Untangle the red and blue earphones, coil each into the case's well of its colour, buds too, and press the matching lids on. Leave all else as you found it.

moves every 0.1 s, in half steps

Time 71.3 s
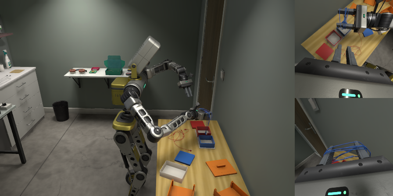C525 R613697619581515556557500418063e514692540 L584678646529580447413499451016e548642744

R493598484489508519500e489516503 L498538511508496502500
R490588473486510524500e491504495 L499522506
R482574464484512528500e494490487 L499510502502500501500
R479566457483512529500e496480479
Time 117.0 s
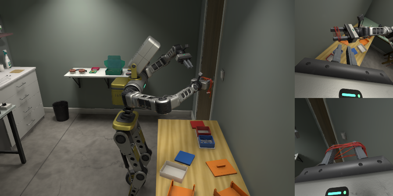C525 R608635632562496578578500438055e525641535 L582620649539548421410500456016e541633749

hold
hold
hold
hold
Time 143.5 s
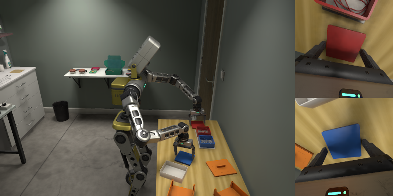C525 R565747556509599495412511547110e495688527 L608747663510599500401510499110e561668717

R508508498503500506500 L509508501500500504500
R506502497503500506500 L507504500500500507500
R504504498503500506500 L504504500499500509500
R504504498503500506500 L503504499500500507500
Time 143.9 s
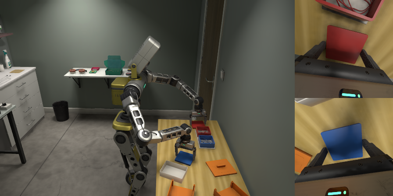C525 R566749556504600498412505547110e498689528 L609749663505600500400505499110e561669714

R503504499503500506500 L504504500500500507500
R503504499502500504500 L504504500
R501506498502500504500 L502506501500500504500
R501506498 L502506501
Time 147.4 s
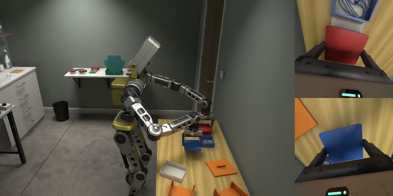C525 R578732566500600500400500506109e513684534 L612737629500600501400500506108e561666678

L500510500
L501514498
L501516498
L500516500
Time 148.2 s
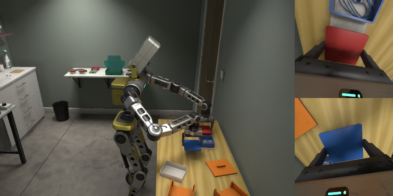C525 R578732566500600500400500506109e513684534 L613742629500600500400500506108e560669675

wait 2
L500506500
L500508500
L499514502
L499522502
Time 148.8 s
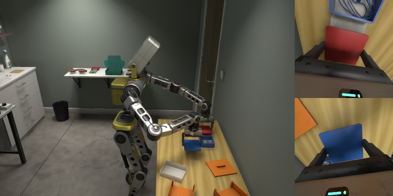C525 R577731566500600500400500506109e513684534 L613742629500600500400500506108e560669675

L499528502
L497534501
L497536501
L497540501
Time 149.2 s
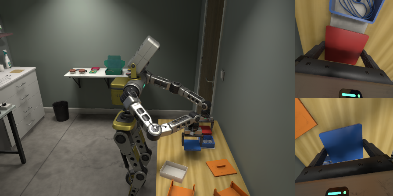C525 R577731566500600500400500506109e513684534 L613742629501600500400501506108e559669674

hold
hold
hold
L500534500
L500528500
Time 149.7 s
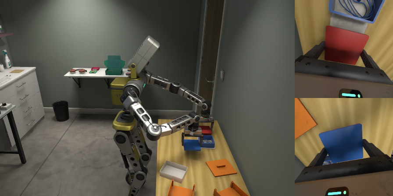C525 R577731566500600500400500506109e513684534 L613742629500600500400500506108e559670673

L498518499
L498508499
L498502499
L500496500
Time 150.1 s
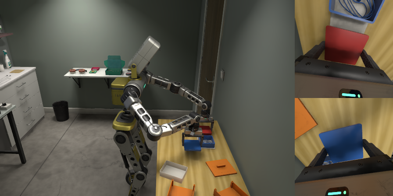C525 R578732566500600500400500506109e513684534 L613742629500600500400500506108e560669675

L500494500
L500492500
R500500500
hold
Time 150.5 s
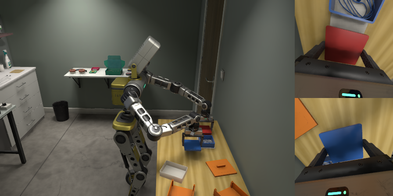C525 R578732566500600500400500506109e513684534 L612741629500600501400500506108e560669675

L500498500
hold
hold
L500502500
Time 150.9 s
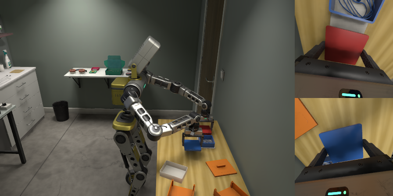C525 R578732566500600500400500506109e513684534 L612741629500600501400500506108e560669676

L500506500497500501510
hold
L500504500
hold
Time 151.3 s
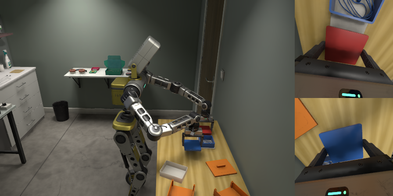C525 R578732566500600500400500506109e513684534 L613742629500600500400500506110e560669676

R502500501
R506500506 L500498500
R515500514 L500496500
R529500526 L500492500
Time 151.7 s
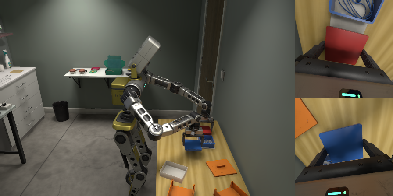C525 R579732567500600500400500506109e515684535 L613741629500600500400500506110e560669676

R542500539 L499488502
R556500551 L499478506e509480519
R567500563 L495466513
R572500570 L488456528
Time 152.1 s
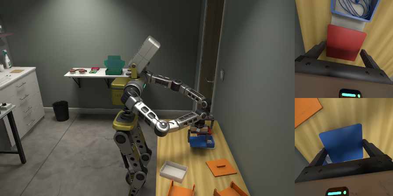C525 R591732578499600500400499506109e527683547 L612737630500600500400500506110e562666680

R574500571 L478456545
R567506563 L470460563
R560512556 L463466575
R546518544 L462470580
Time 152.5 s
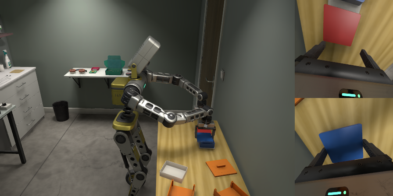C525 R605733591499600500400499506109e539678566 L606728643500600500400500506110e565660701

R533518531 L462472580e489478593
R520514517e510496538 L465476572e485476581
R511510509 L469478561
L479486543
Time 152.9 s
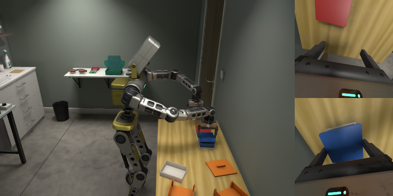C525 R610736596500600500400500506109e542677575 L599723657500600500400500506110e562656720

L488490525
L493496512
hold
hold
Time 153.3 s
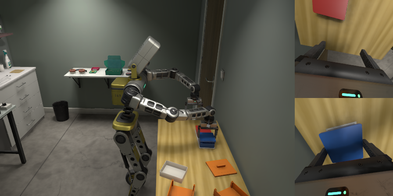C525 R611737596500600500400500506109e542677575 L597721662500600500400500506110e560655724

hold
R500506500
R501510498
R500514500
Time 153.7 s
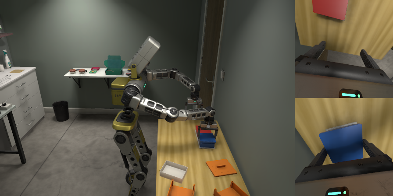C525 R611738596500600500400500506109e542677576 L597721662500600500400500506110e561655724

R500516500
R500516500
R501512498
R501510498
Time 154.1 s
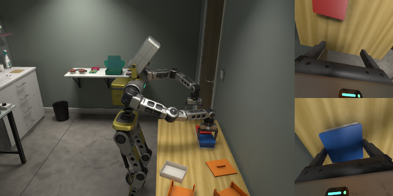C525 R611741596500600500400500506109e542678577 L597721662500600500400500506110e561655724

R500508500
R500504500
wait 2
R498506499
R498510499
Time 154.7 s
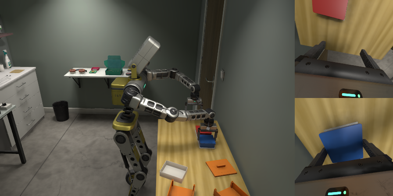C525 R611742596500600500400500506109e542678577 L597721662500600500400500506110e561655723

R498514499
R498522499
R498528499
R498534499
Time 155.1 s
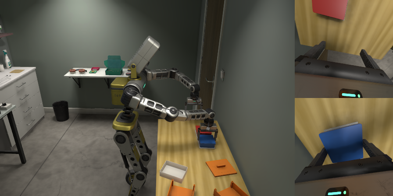C525 R611742596500600500400500505109e542677578 L596721662500600500400500506110e561655723

R498538499
R498540499
hold
hold
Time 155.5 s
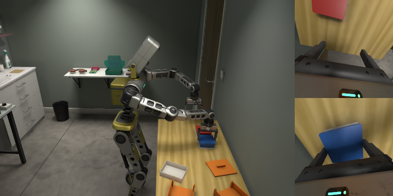C525 R611742596500600500400500505109e542677579 L596721662500600500400500506110e561655723

R498534499
R498528499
R498518499
R498508499
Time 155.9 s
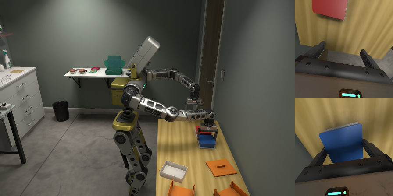C525 R611742596500600500400500505109e542678578 L596721662500600500400500506110e561655724

R498502499
R500496500
R500494500
R500492500
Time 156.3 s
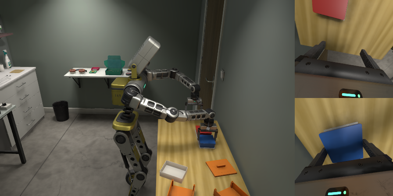C525 R611742596500600500400500506109e542678577 L597721662500600500400500506110e561655724

hold
hold
hold
R500502500
R500506500503500499510
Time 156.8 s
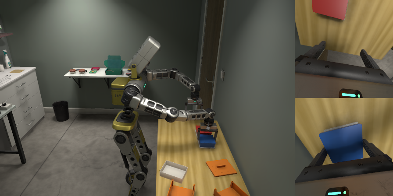C525 R611741596500600499400500506109e542678577 L597721662500600500400500506110e561655724

hold
hold
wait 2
R500500500
R500498500
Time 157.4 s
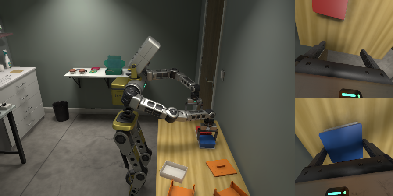C525 R611742596500600500400500506110e542678577 L597721662500600500400500506110e561655724

R500490500
R498480499
R494462494
R487446487
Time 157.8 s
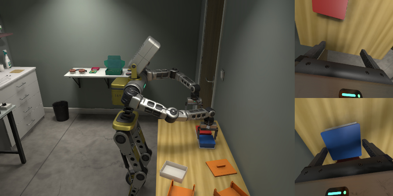C525 R610737596500600500400500506110e541677574 L597721662500600500400500506110e561655724

R473432475
R460426465
R454432459e474502434
R455444462
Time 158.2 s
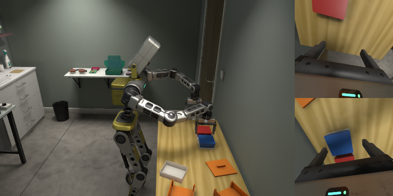C525 R603722589501600500400501506110e537677559 L597721662500600500400500506110e561655723

R466462471
R478478482
R491490492
hold
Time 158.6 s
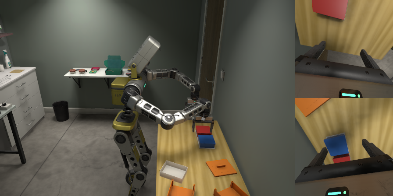C525 R597716584500600500400500506110e534676553 L597721662500600500400500506110e561655723

hold
hold
hold
hold
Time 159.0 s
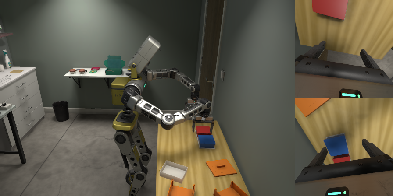C525 R598716584500600500400500506110e534676553 L597721662500600500400500506110e561655723

hold
hold
hold
hold
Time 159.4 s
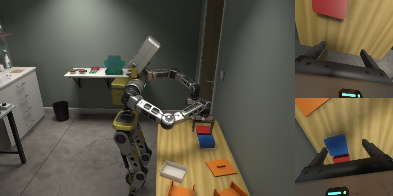C525 R598716584500600500400500506110e534676553 L597721662500600500400500506110e561655723

done
